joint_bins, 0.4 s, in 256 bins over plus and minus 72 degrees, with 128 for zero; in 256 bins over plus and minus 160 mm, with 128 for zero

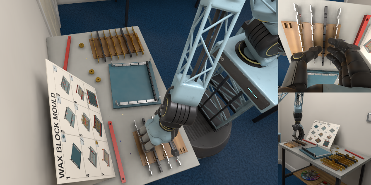R joints 15 37 33 123 -48 29 64, 607 115 868, 8 -1 -100, 98 -16 8, 14, tips 0 -20 175, 30 18 178, 0 18 178, -30 18 178. Torso joints 505. Camera 836 243 1610, -32 -40 -86, -88 46 11

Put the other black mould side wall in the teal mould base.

127 129 127 128 127 127 129 24 128 128 128 128 128 128 128 128 128 128 128 128 128
